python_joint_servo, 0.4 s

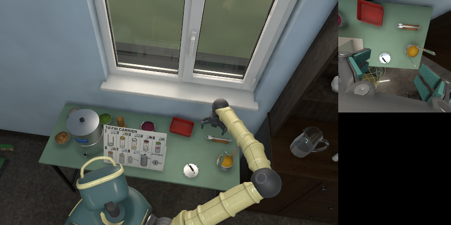R joints 139 39 42 101 124 74 37, 741 -253 390, 1 0 -100, 5 -100 0, 112. Torso joints 646. Base. Camera -138 -285 1735, 54 20 -82, 39 -92 4
arm.servo_j([2.432, 0.683, 0.725, 1.755, 2.172, 1.288, 0.653])
arm.gripper.move(0.112)
torso.move(0.646)
base.move(0.000, 0.000, 0.000)

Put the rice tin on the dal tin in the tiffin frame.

arm.servo_j([2.429, 0.681, 0.728, 1.755, 2.173, 1.288, 0.646])
base.move(0.000, 0.000, 0.203)
